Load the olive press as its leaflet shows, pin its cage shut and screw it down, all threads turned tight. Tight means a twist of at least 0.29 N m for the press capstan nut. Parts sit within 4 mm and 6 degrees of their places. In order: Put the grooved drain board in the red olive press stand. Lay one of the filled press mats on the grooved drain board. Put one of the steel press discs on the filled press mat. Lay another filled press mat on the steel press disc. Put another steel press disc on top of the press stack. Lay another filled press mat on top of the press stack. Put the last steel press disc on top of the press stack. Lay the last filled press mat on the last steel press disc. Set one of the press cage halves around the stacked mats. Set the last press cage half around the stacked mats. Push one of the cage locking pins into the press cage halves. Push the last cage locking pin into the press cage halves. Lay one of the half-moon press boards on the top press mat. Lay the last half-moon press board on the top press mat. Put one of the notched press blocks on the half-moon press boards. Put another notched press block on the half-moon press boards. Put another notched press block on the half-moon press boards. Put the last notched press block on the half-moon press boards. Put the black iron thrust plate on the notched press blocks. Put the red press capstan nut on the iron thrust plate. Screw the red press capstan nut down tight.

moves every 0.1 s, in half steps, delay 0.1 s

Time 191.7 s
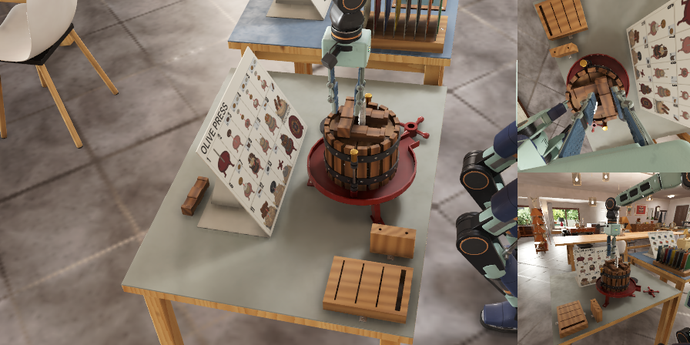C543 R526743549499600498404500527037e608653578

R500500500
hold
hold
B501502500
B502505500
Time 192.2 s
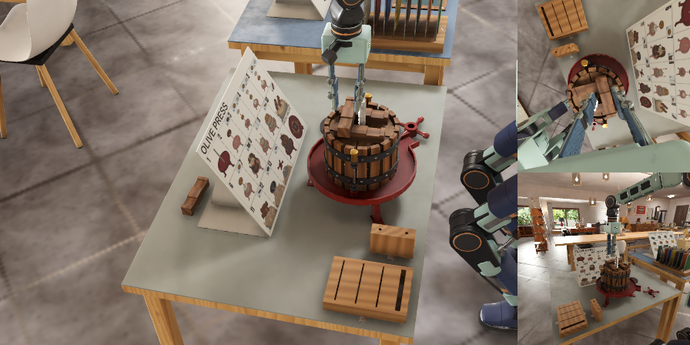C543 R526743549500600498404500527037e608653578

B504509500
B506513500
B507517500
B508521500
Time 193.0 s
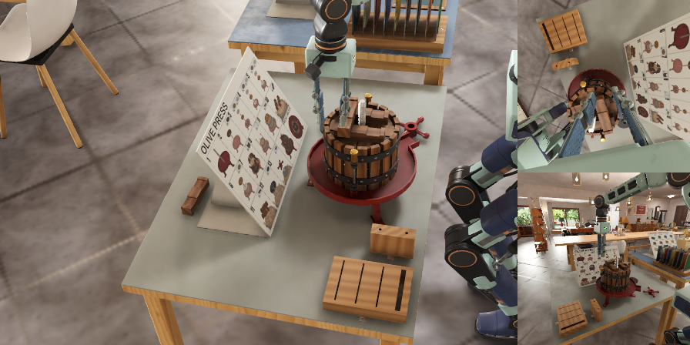C543 R515743535500600498404500526037e597653563

B514534500
B515535500
B516537500
B516538500
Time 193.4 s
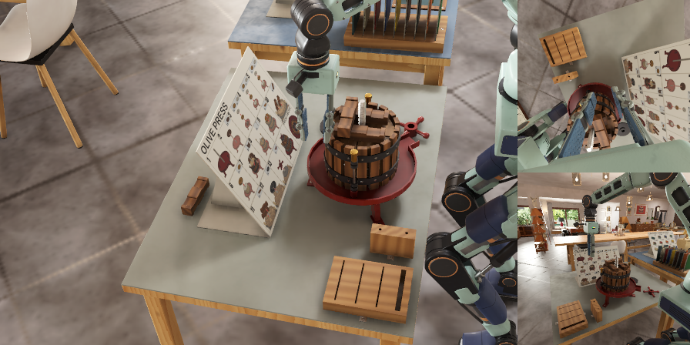C543 R505743522500600498404500527037e587653550

B516539501
B516538501
B516538500
B516537500
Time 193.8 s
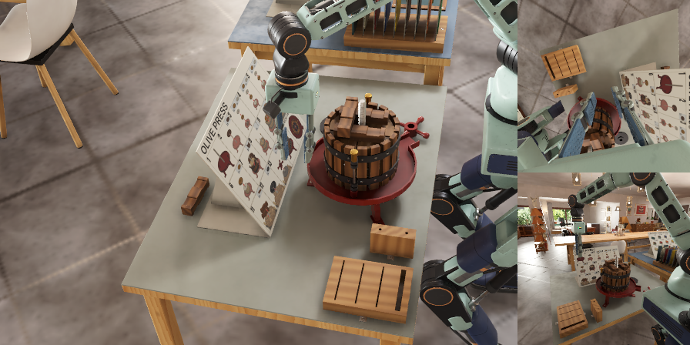C543 R493743507500600498404500526037e575653535

B516537500
B515535500
B514534500
B513532501
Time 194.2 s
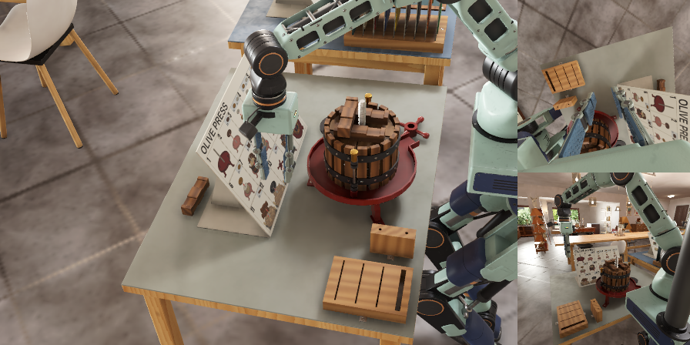C543 R483743494500600498404500526037e565653522

B512529501
B511527500
B510524500
B509520500
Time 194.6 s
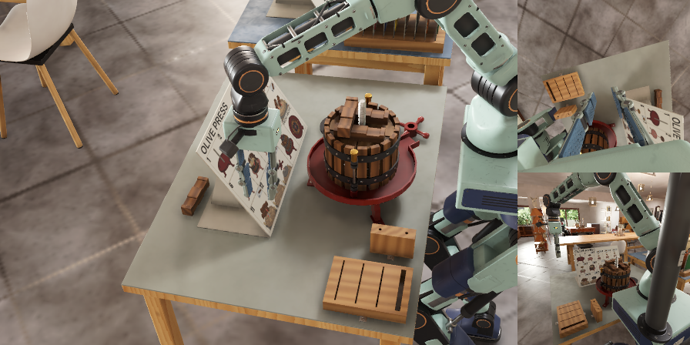C543 R475743483500600498404500526037e557653512

B507517500
B505513500
B504510500
B503506500
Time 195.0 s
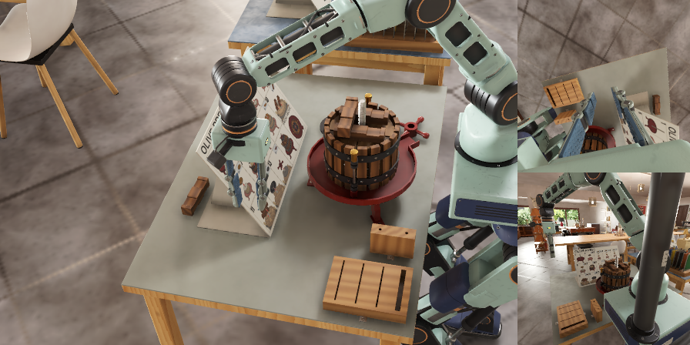C543 R471743478500600498403500526037e553653507

hold
hold
R499498503500502500513
R497496509500514500500
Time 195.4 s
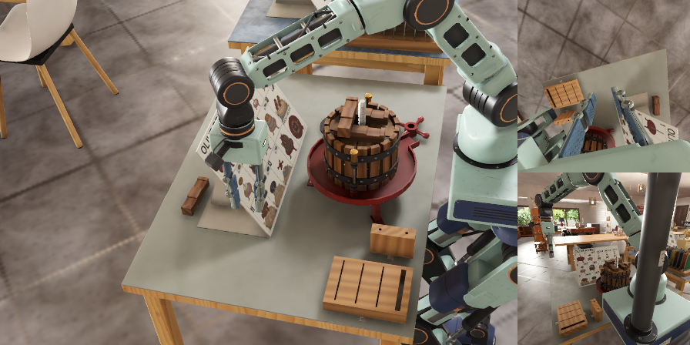C543 R471743478500600498404500527037e553653506

R492492520500528500500
R486484536500548500500
R481480547499564498500
R477478555501574497500
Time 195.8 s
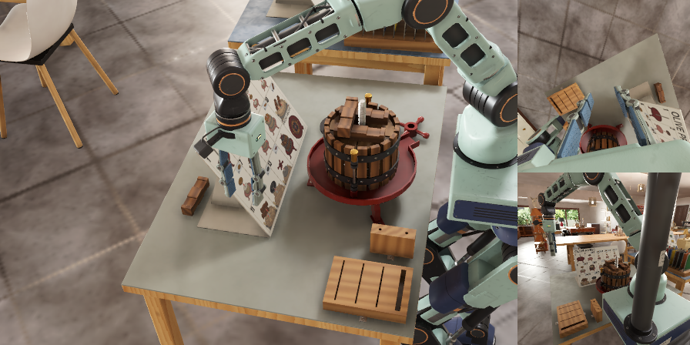C543 R468740485499600498418501557050e552653507

R477478558502578499500
R477478558500578500500
R477478562500578500500
R474480564500580500500
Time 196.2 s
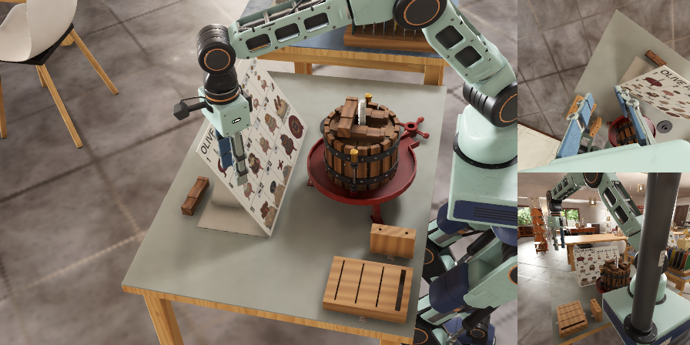C543 R463735498499600499464501593050e550654509

R474484561500578500500
R474484561500578500500
R475486566498580501500e479514505
R473490567499580503500
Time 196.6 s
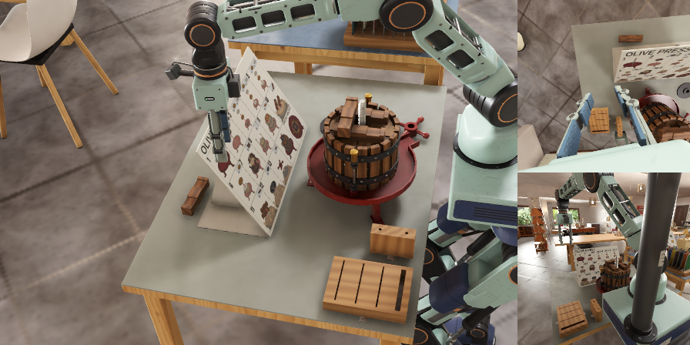C543 R457731512499600499523501597050e546657511

R472490568499578503500
R472494568498578504500
R470496572498580504500
R468498573499578506500
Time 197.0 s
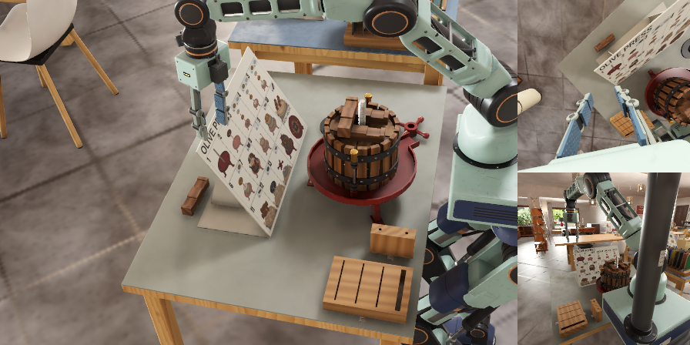C543 R451730527496600499574503567050e540661514

R465504573499578506500
R460512576499578506500
R452522579497578507500
R445536579497572507500
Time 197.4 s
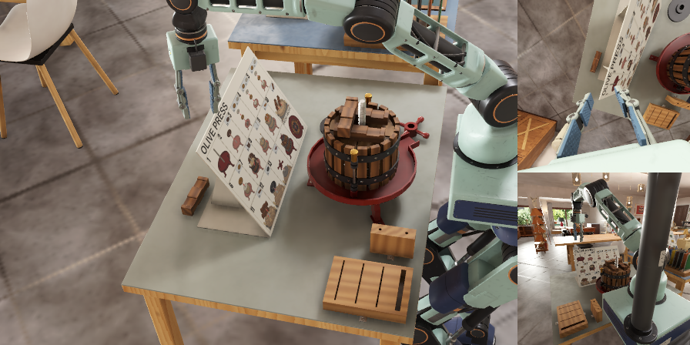C543 R442732543493600501599507515050e531669520

R443550576497564507500
R448568562498550504500
R458582548497540502500
R470592530497526499500
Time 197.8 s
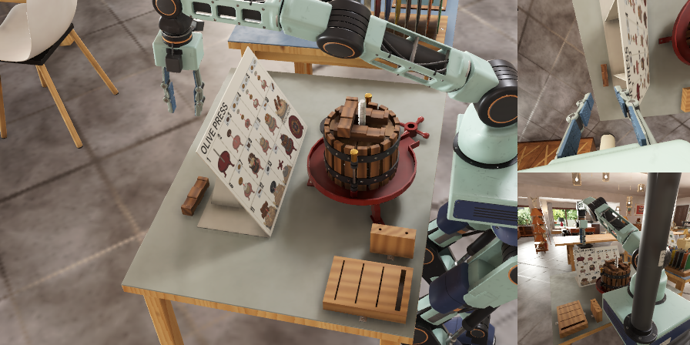C543 R431746557492600502596508475050e521685531

R484596519498514497500
R493596507498506494500
R498596501497502492500
R502596499497500492500
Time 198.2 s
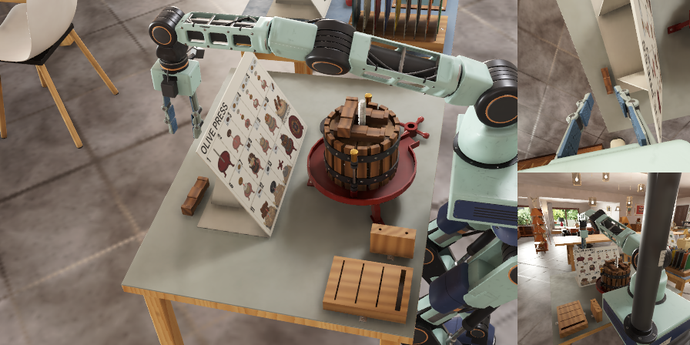C543 R429767559497600500595503468050e516698535

R500590500498498494500
R500584500
R500580500
R499574498500500500500
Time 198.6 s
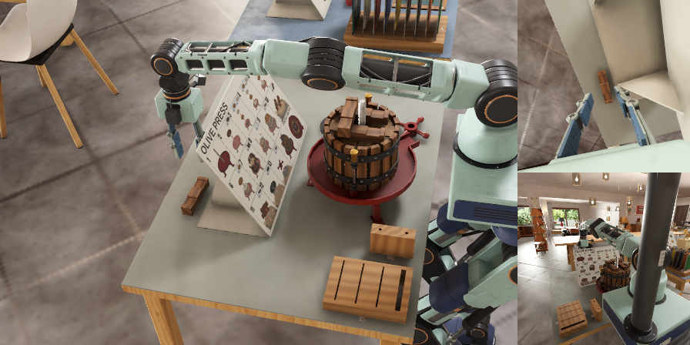C543 R429786559500600499595499468050e513707535

R500574500e492538491
R498562501
R499546498
R500526500
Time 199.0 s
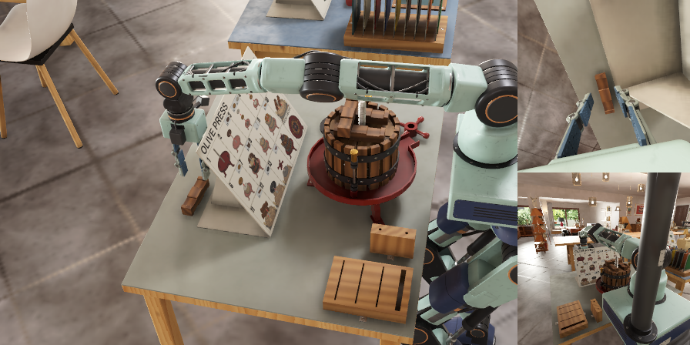C543 R430800559501600499595499468050e512714534

hold
hold
hold
hold
hold
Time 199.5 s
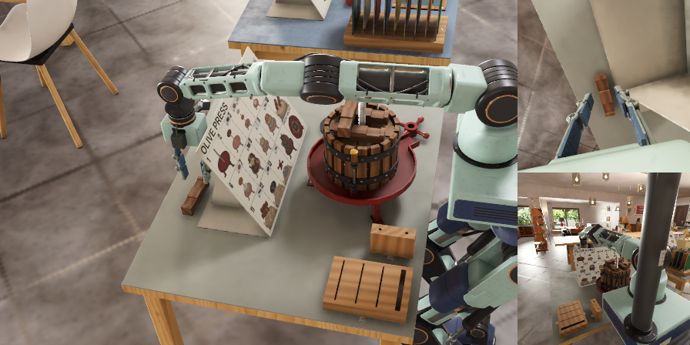C543 R430801559500600499595499468050e512714534

R501516504500502500500
R503532508
R503542508500502500500
R501538504
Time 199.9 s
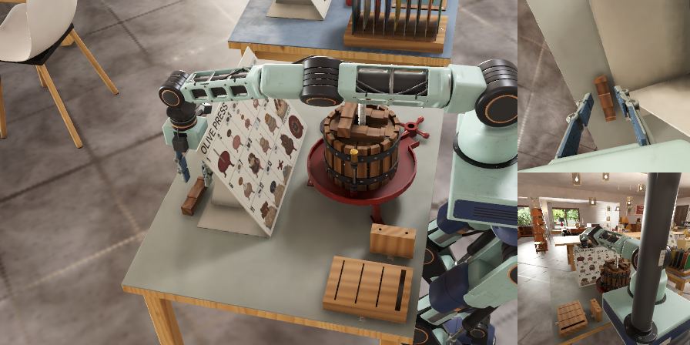C543 R430806560500600499594499467050e512717535

R499534503
R499528503
R500516500
hold
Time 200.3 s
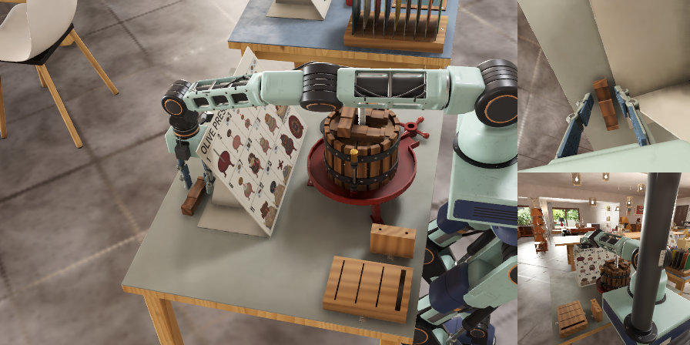C543 R430812561500600499594499467050e511721536

hold
R500498500500500500460
R500500500500500500460
R498500501500500500460
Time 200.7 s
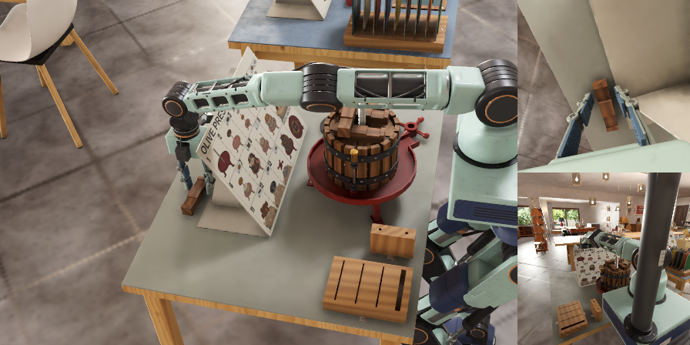C543 R430812561500600499594499467040e511721536

R500500500500500500460
hold
R500500500
hold
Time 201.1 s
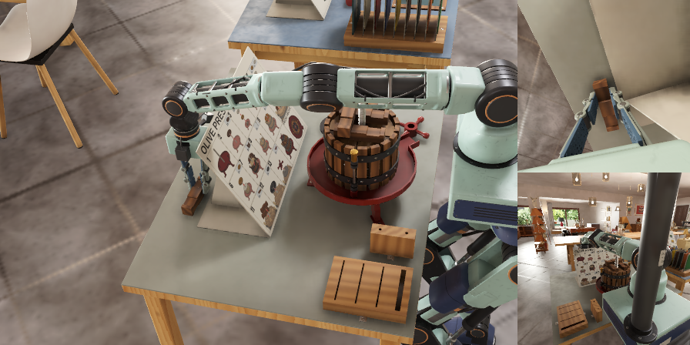C543 R430812561500600499594499467027e511721536

hold
hold
R500476500
R500450500
R500422500
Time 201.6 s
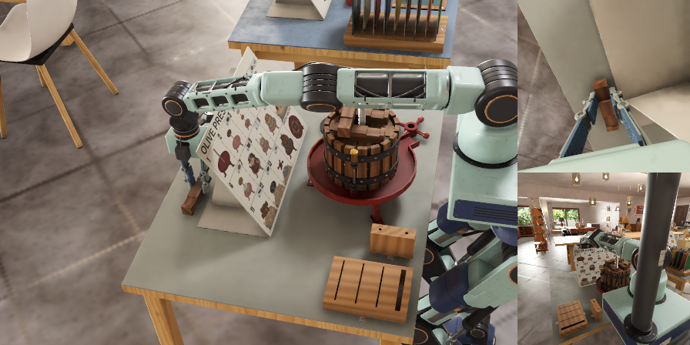C543 R430809561500600499594500467027e512717535

R501410502
R500398500
R502398499
R500398500500502500500
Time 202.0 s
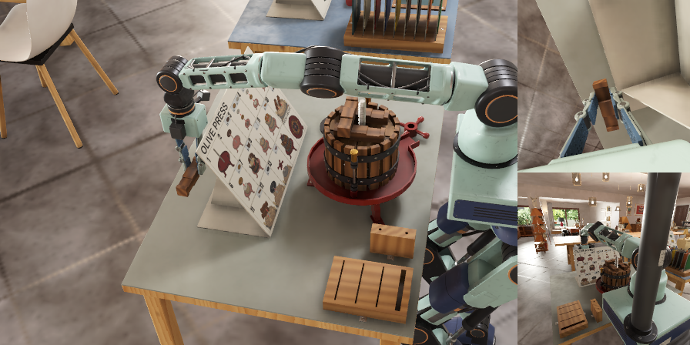C543 R430789561500600499594500467027e513707535

R501396502501502502500
R499390503502500506500
R498388501502500511500
R497388499502500511500
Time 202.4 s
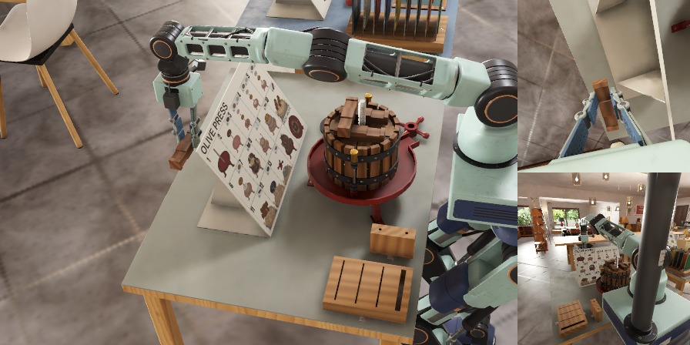C543 R429766561496600500594504466027e517695535

R500388500503498508500
R507392500505486507500
R519400499503470505500
R533420499504450502500e531442481
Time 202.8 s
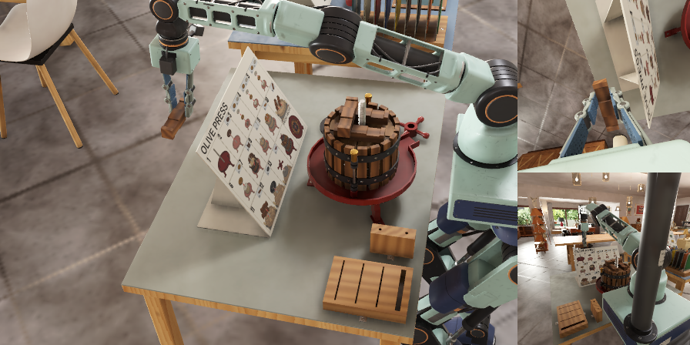C543 R430742561490599502596511474027e522684534

R543442499506436498500
R549458498507426495500
R554468497507422493500
R557476497507420493500
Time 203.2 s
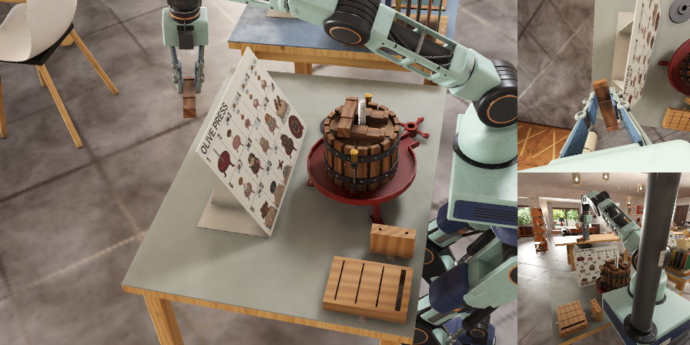C543 R440730561489599501597510523027e530670529

R554482497507420493500
R554486497504420492500
R553488500504420492500
R553492500504420492500
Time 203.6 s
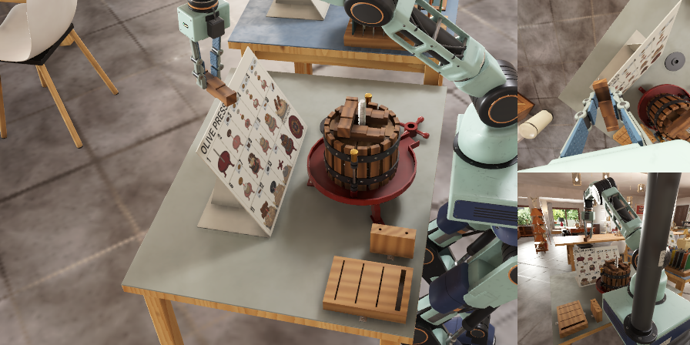C543 R451726560493600500566504575027e540660528

R552496498503420493500
R552502498502418492500
R553502500502418492500
R552504498501420494500
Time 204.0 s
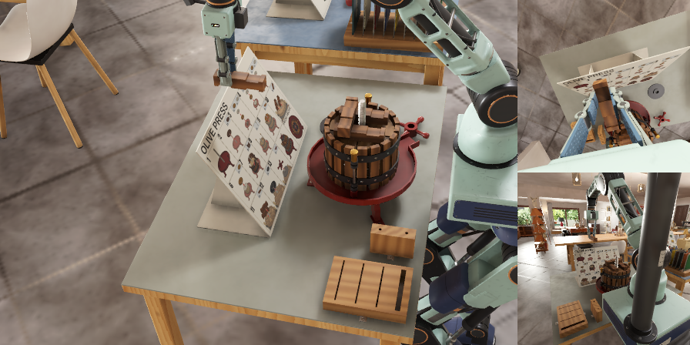C543 R463725560497600500511501599027e548653529

R551504496501420497500
R552506498501420497500
R552506498501420497500
R552508498501420497500e543478499
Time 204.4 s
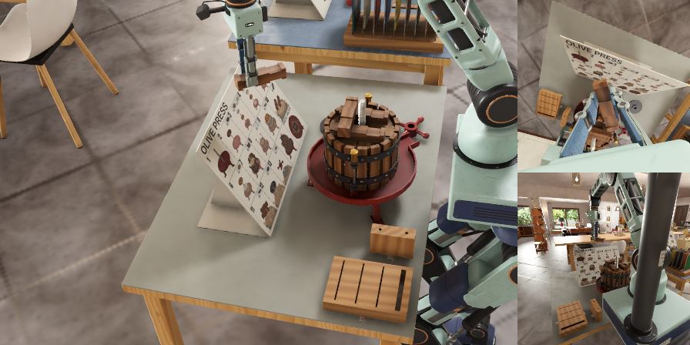C543 R474727559499600499452500588027e559646531

R551508496501420497500
R548508496501422497500
R543506499500430500500
R533504499500448500500
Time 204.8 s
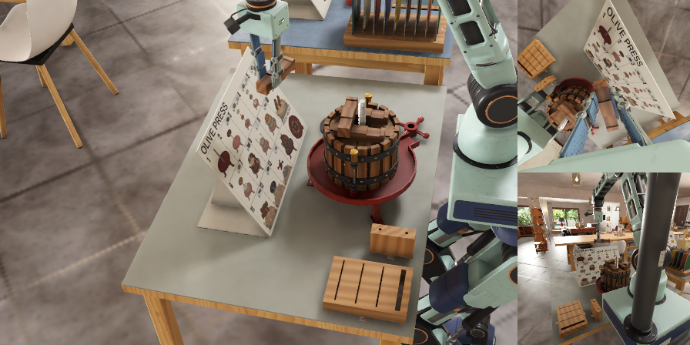C543 R485728559500600500412500547027e568642531

R522504500500466500500
R510502500501484497500
hold
R499500498500500500500
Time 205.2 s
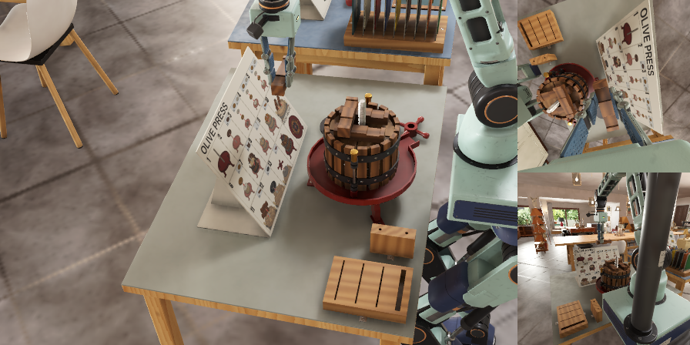C543 R489729559501600500404501526027e570641531

hold
hold
R500498500
B493500500
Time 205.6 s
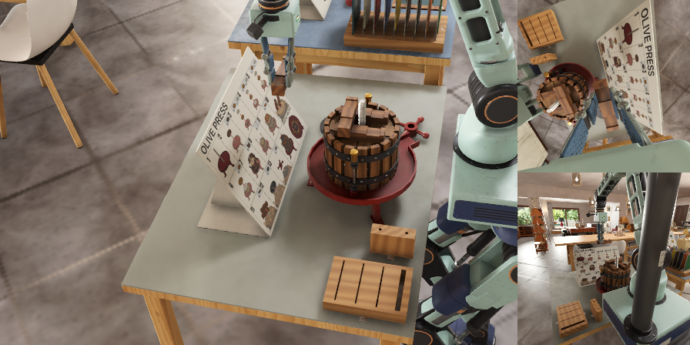C543 R489729559500600500404501527027e571641531

B480501500
B465501499
B453501499
B445501499
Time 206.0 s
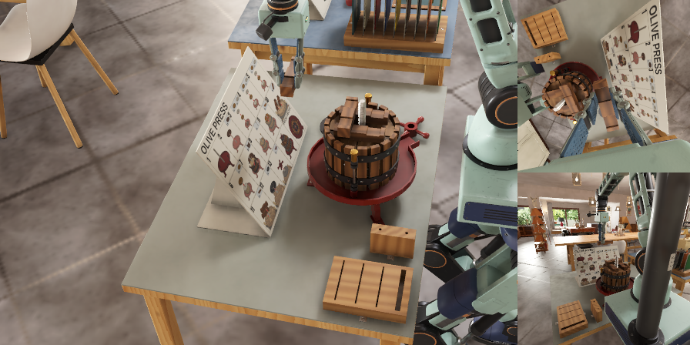C543 R499729556501600500404501527027e583641528

B440501499
B440501498
B443501498
B450500499
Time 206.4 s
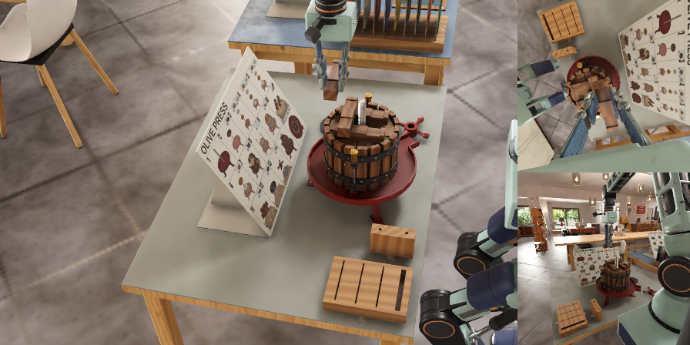C543 R524729549500600500404500527027e608641521

B460500500
B473500500
B487501499
hold
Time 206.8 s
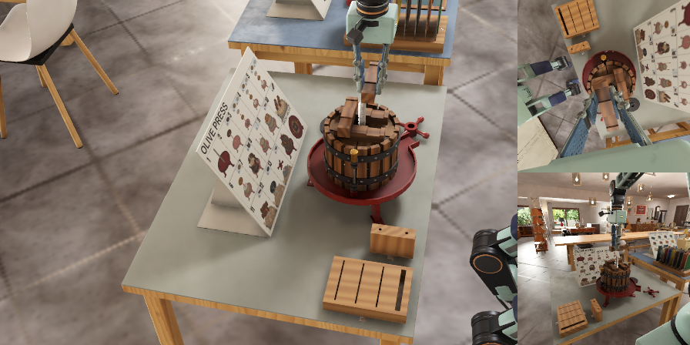C543 R539729545500600500404500527027e621641517

hold
hold
hold
hold
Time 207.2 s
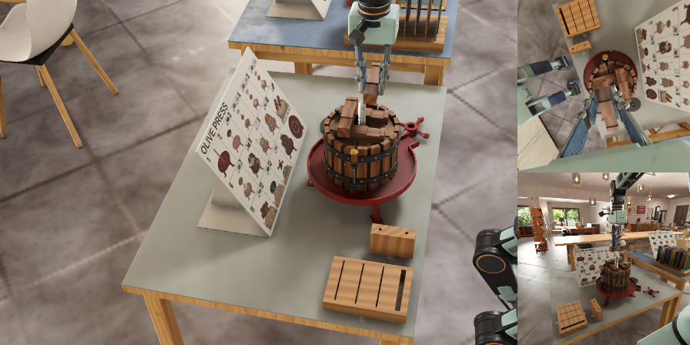C543 R539729545500600500404501527027e620641517

R506512498
R512528499
R516562498500498500500
R518590497
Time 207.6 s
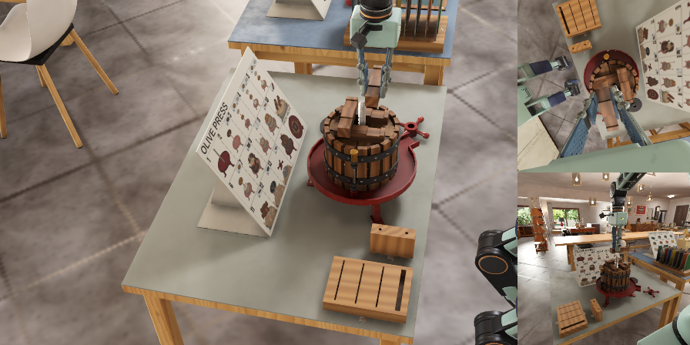C543 R541733545500600500404500527027e621641517

R513584498
R507558500
R504530499
hold
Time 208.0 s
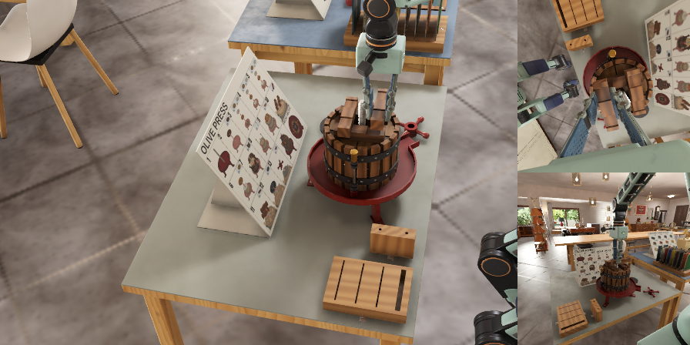C543 R543749545501600499404501527027e618642518

hold
hold
hold
R498500501
R494504502498498501500
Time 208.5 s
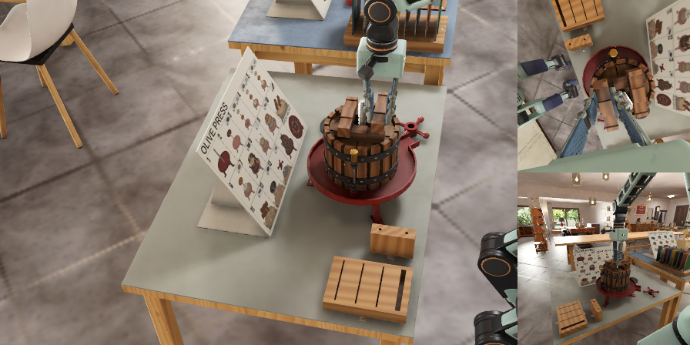C543 R543750545501600500404501527027e618642518

R491508501
R491508501
R491508501
R493508500
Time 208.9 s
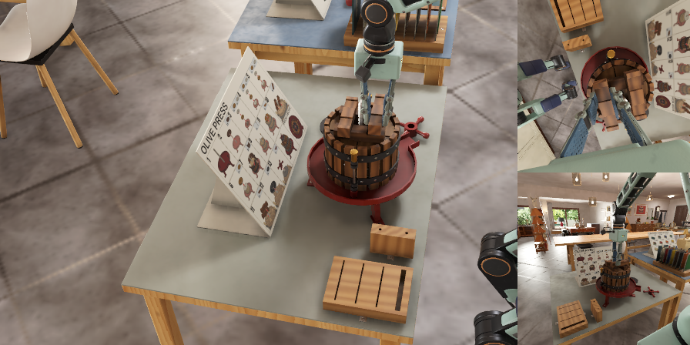C543 R541752545500600499403501526027e616643518

R496508501
R498506501
R500508500
R500510500
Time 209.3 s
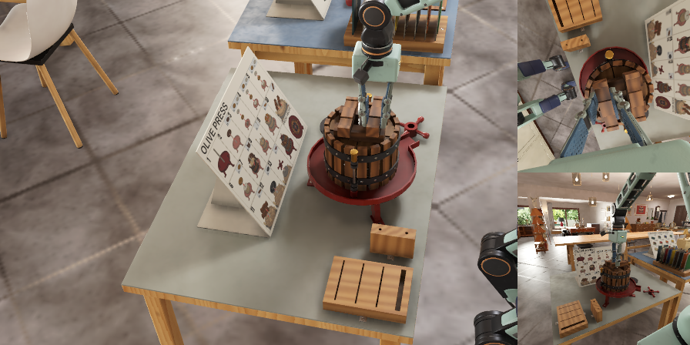C543 R541753545500600499403500526027e615644519

R500512500
R500512500
R500510500
hold
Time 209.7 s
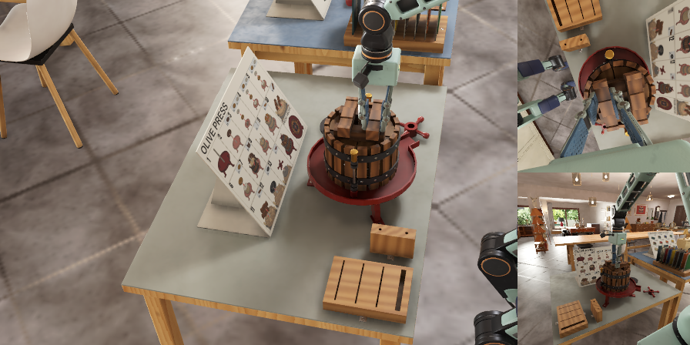C543 R541755545500600499403500526027e614644519

R500500500
hold
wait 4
R500502500500500500510
hold
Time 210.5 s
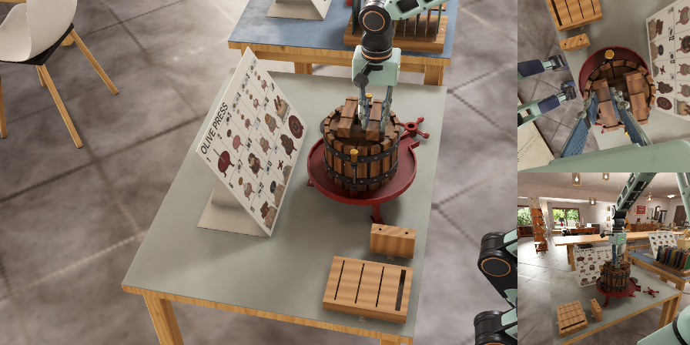C543 R541755545500600499403500526028e614644519

hold
hold
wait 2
R500474500
R498448501
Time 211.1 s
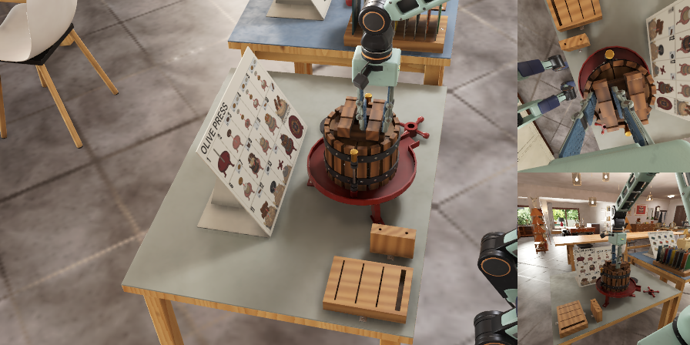C543 R541755545500600499403501526037e615644519

R491424509500498500500
R481416518500496500500
R467430536500494500500
R455456554500492500525
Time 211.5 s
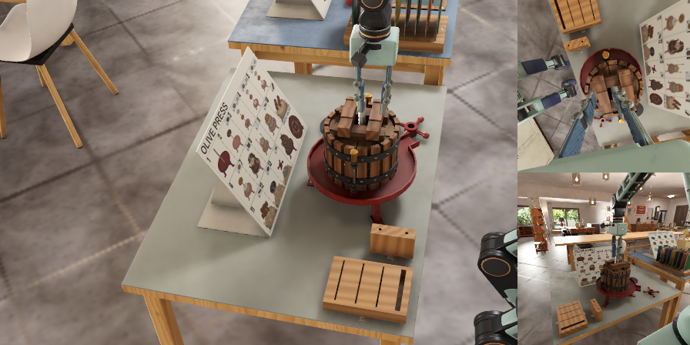C543 R538739548499600499403500524037e616643520

R446492577500490500500
R443520596500486500500
R449544604500484500500
R459560605500484500500
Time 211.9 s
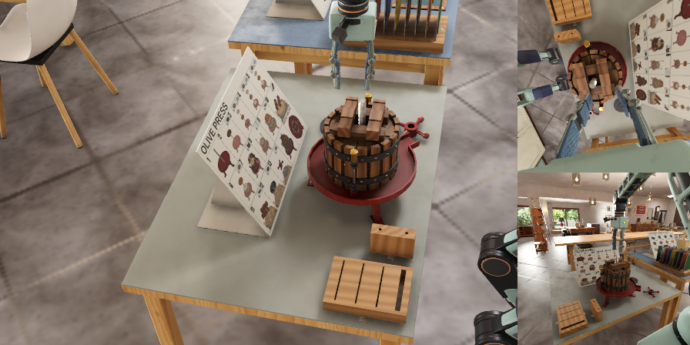C543 R526738565500600499401500515062e602652529

R470572604503486500500
R479582603503486500500
R489588598501486502500
R496592596502488503500
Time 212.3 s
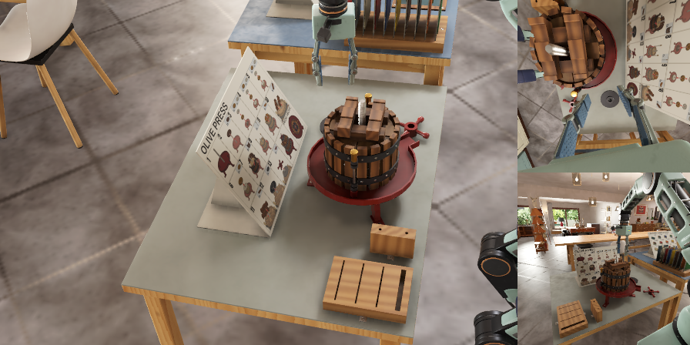C543 R520754587501600499400501504062e591666543

R504598590502490503500
R509602582501490502500e477562551
R513608574501490502500
R514612566501492502500
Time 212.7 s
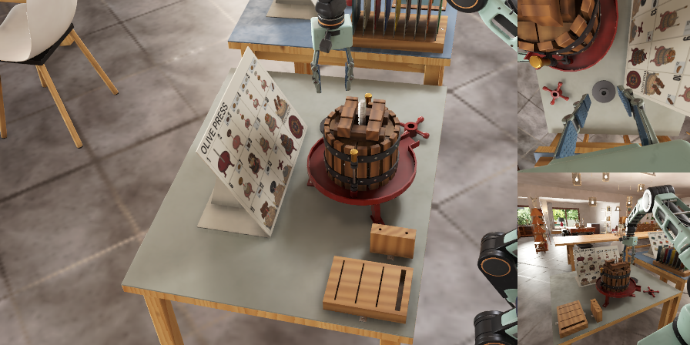C543 R521775606501600498400500496062e585680555

R514612551503494500500
R514612537503494500500
R508586519
R504558509
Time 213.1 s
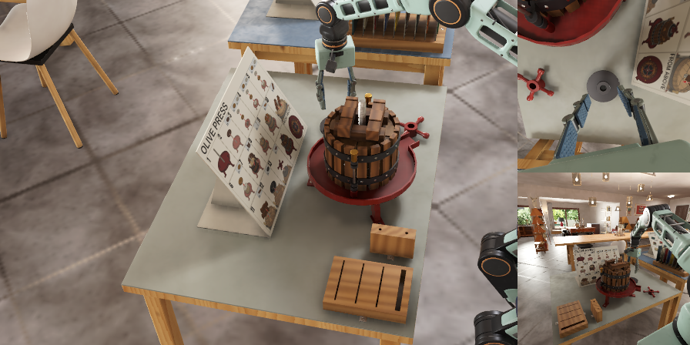C543 R524798616501600499400501491062e583693563

R500528503
hold
hold
hold
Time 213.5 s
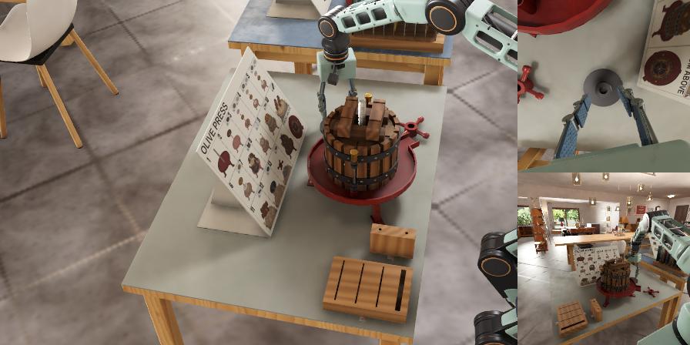C543 R525804616500600499400500491062e583695563

hold
R500520500
R502540499
R503546500
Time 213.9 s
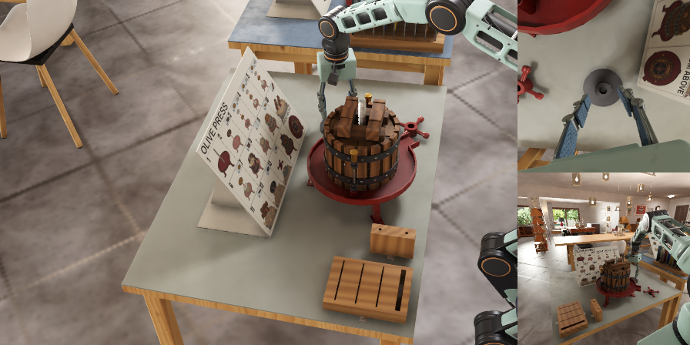C543 R525806616500600499400500491062e582697564

R500536500
R498520501
R500508500
R500500500
